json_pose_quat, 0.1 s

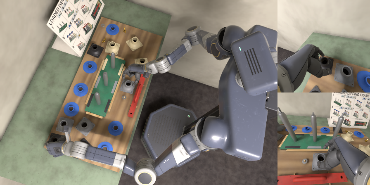R 466 -39 97, 17 47 -87, 94 -34 0, 35, tips 15 12 125, 15 81 126, 7 44 74, -10 40 66, -21 39 60. L 709 388 97, 30 -40 -87, -77 -63 3, 33, tips 15 -14 124, 15 -81 126, 6 -44 74, -10 -40 66, -21 -39 60. Base. Camera 378 457 1343, 1 -34 -94, -95 -30 10
{"right": {"position": [0.466, -0.039, 0.097], "rotation": [0.149, -0.790, -0.556, -0.213], "gripper": 0.035, "thumb": [0.015, 0.012, 0.125], "index": [0.015, 0.081, 0.126], "middle": [0.007, 0.044, 0.074], "ring": [-0.010, 0.040, 0.066], "little": [-0.021, 0.039, 0.060]}, "left": {"position": [0.709, 0.388, 0.097], "rotation": [0.123, 0.874, -0.411, 0.229], "gripper": 0.033, "thumb": [0.015, -0.014, 0.124], "index": [0.015, -0.081, 0.126], "middle": [0.006, -0.044, 0.074], "ring": [-0.010, -0.040, 0.066], "little": [-0.021, -0.039, 0.060]}, "base": [0.000, 0.000, 0.000]}

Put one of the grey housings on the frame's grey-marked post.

{"right": {"position": [0.466, -0.040, 0.097], "rotation": [0.148, -0.790, -0.556, -0.212], "gripper": 0.036, "middle": [0.007, 0.044, 0.075], "little": [-0.021, 0.039, 0.059]}, "left": {"position": [0.724, 0.396, 0.096], "rotation": [0.111, 0.876, -0.406, 0.235], "gripper": 0.035, "thumb": [0.015, -0.013, 0.124], "index": [0.015, -0.082, 0.126], "ring": [-0.010, -0.040, 0.065], "little": [-0.021, -0.039, 0.059]}}
